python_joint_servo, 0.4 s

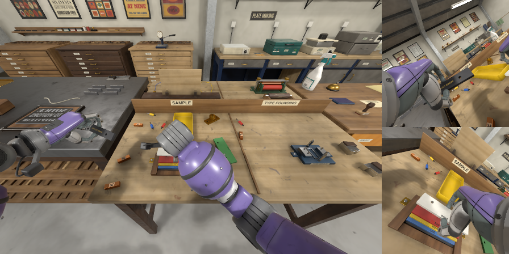R joints 52 -1 -46 108 -4 -105 47, 464 55 940, -3 2 -100, 100 -2 -3, 18, tips 17 24 107, 17 68 108, 6 45 63, -10 44 56. L joints 11 45 26 120 77 -46 -23, 482 326 1052, 56 -24 -79, -72 32 -61, 12, tips 17 -28 107, 19 -64 108, 7 -45 63, -10 -43 56. Torso joints 469. Base. Head 0 42. Camera 152 0 1365, 74 0 -67, 0 -100 0
right.servo_j([0.916, -0.020, -0.804, 1.880, -0.062, -1.838, 0.814])
right.gripper.move(0.018)
right.move_thumb(0.017, 0.024, 0.107)
right.move_index(0.017, 0.068, 0.108)
right.move_middle(0.006, 0.045, 0.063)
right.move_ring(-0.010, 0.044, 0.056)
left.servo_j([0.187, 0.788, 0.447, 2.089, 1.352, -0.804, -0.395])
left.gripper.move(0.012)
left.move_thumb(0.017, -0.028, 0.107)
left.move_index(0.019, -0.064, 0.108)
left.move_middle(0.007, -0.045, 0.063)
left.move_ring(-0.010, -0.043, 0.056)
torso.move(0.469)
base.move(0.000, 0.000, 0.000)
head.move(-0.001, 0.732)

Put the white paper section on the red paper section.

right.servo_j([0.910, -0.005, -0.808, 1.874, -0.049, -1.810, 0.793])
right.gripper.move(0.002)
right.move_thumb(0.018, 0.038, 0.102)
right.move_index(0.019, 0.054, 0.101)
left.gripper.move(0.000)
left.move_thumb(0.018, -0.041, 0.101)
left.move_index(0.021, -0.050, 0.101)
